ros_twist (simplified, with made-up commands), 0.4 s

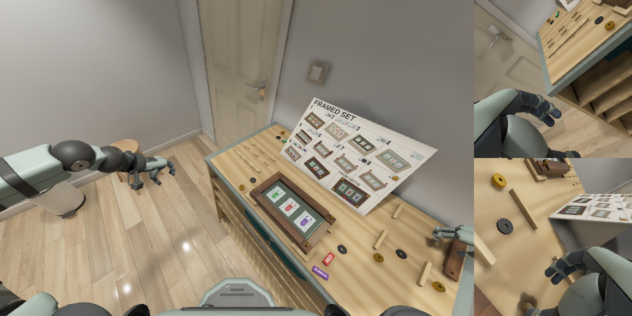R 264 -643 921, 9 -12 -99, 79 62 0, 42, tips 13 12 104, 20 66 105, 6 66 105, -9 34 55. L 480 265 972, -1 0 -100, -82 57 1, 43, tips 12 -11 105, 20 -67 106, 5 -67 105, -9 -34 55. Base. Head 0 47. Camera 132 -2 1451, 68 0 -73, 0 -100 0

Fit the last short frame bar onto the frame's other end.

right_twist: {linear: {x: -0.046, y: -0.108, z: -0.023}, angular: {x: -0.04, y: -0.02, z: 0.01}}
right_gripper: {position: 0.042}
right_thumb: {thumb_x: 0.000, thumb_y: 0.000, thumb_z: 0.000}
right_index: {index_x: 0.000, index_y: 0.000, index_z: 0.000}
right_middle: {middle_x: 0.000, middle_y: 0.000, middle_z: 0.000}
right_ring: {ring_x: 0.000, ring_y: 0.000, ring_z: 0.000}
left_twist: {linear: {x: 0.000, y: 0.000, z: 0.000}, angular: {x: 0.00, y: 0.00, z: 0.00}}
left_gripper: {position: 0.043}
left_thumb: {thumb_x: 0.000, thumb_y: 0.000, thumb_z: 0.000}
left_index: {index_x: 0.000, index_y: 0.000, index_z: 0.000}
left_middle: {middle_x: 0.000, middle_y: 0.000, middle_z: 0.000}
left_ring: {ring_x: 0.000, ring_y: 0.000, ring_z: 0.000}
cmd_vel: {linear: {x: 0.000, y: 0.000}, angular: {z: 0.000}}
head: {pan: 0.00, tilt: 0.00}
